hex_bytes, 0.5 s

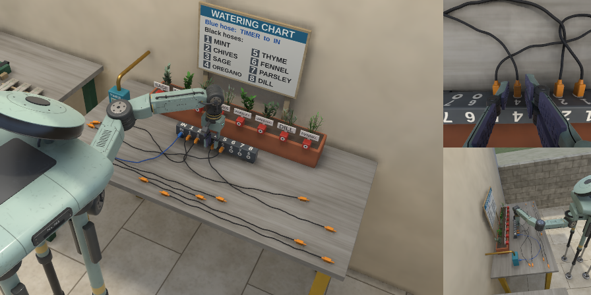R 39 1252 1394, 0 100 1, -90 0 44, 26. Base. Camera 1320, 4 67 74, 100 -6 0

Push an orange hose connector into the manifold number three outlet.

A2669C7337FE812C36C82800800800
